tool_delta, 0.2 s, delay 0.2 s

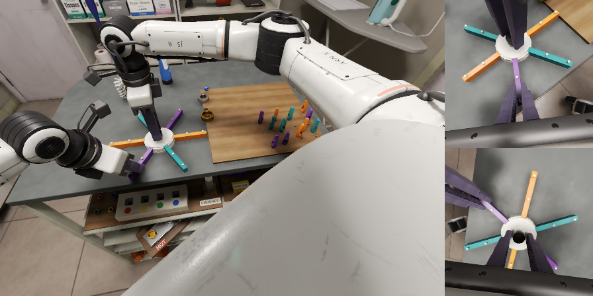R -194 414 408, 0 100 0, -27 0 96, 35. L -232 442 300, 14 90 41, 94 0 -33, 11. Base. Head -42 50. Camera 462, 0 77 64, 100 0 0

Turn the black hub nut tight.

R500500501500500463500 L500500501500500500489 B500500500 E501500
